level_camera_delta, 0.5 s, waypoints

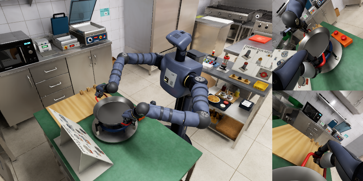R -259 784 1007, -22 95 22, -63 -31 71, 0, tips 16 41 124, 25 50 126, 7 47 123, -10 43 56, -22 41 51. L -17 784 739, -1 100 -1, 67 1 -75, 0, tips 16 -40 124, 24 -51 126, 6 -47 124, -10 -43 56, -22 -42 51. Base. Camera 1819, 1 59 81, 100 -2 0

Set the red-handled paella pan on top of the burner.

R500505501500499501500t500517494i496490496m499495497r500500500l500500500 L500505501500500501500t502484494i497510496m500505497r500500500l500500500 B500500500
